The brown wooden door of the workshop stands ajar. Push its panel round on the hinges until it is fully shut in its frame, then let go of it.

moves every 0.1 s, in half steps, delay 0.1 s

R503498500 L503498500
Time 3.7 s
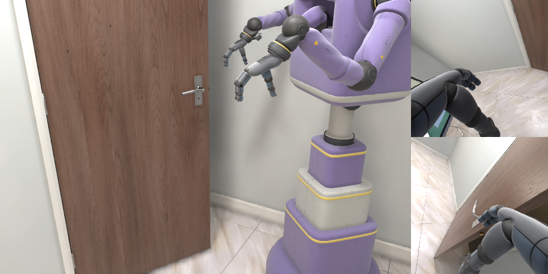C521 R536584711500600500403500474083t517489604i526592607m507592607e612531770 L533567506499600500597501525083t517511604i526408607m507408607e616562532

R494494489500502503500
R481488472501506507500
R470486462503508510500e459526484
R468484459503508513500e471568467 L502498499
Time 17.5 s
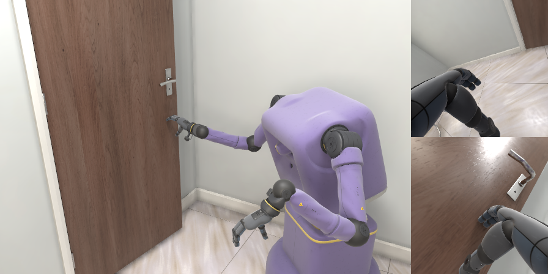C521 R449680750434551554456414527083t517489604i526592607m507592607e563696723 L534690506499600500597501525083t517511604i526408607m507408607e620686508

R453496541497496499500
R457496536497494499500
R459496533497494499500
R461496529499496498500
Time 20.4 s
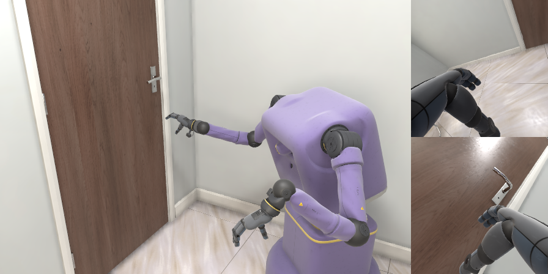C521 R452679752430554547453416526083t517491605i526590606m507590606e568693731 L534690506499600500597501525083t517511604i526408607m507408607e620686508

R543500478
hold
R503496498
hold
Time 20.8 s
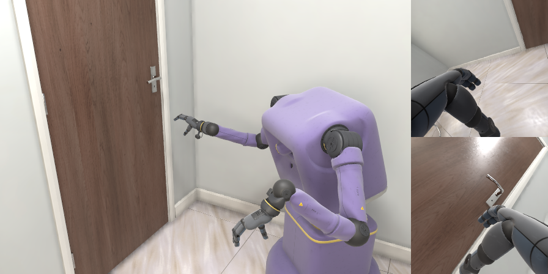C521 R462679747430553547453416526083t517491605i526590606m507590606e576696731 L534690506499600500597501525083t517511604i526408607m507408607e620686508

hold
R503498501
hold
hold
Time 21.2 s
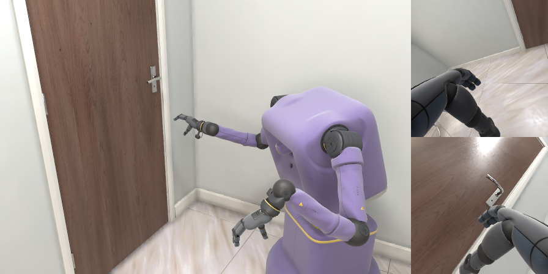C521 R462679747430554547453416526083t517491605i526590606m507590606e576696731 L534690506499600500597501525083t517511604i526408607m507408607e620686508

hold
hold
hold
hold
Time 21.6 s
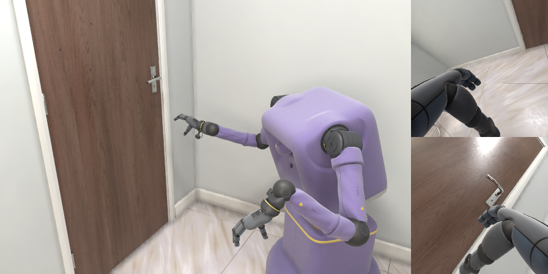C521 R462679747430553547453416526083t517491605i526590606m507590606e576696731 L534690506499600500597501525083t517511604i526408607m507408607e620686508

done
